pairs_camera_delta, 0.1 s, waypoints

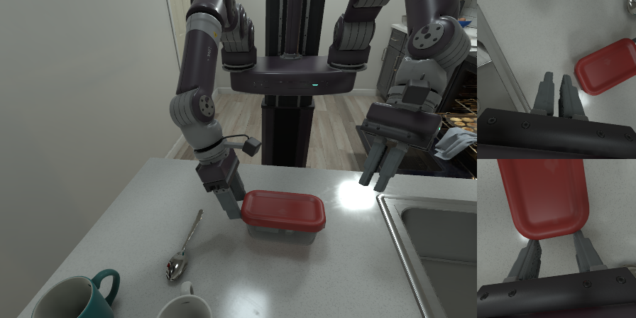R -2 98 525, 36 84 40, -22 50 -84, 49. L 226 38 401, -33 93 18, -68 -36 63, 13. Camera 450, -5 -82 -58

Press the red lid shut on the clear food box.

R: position x=+0 y=+7 z=+2 rotation rx=+5.5 ry=+0.7 rz=-0.7 grip=-4 | L: position x=+0 y=+0 z=+0
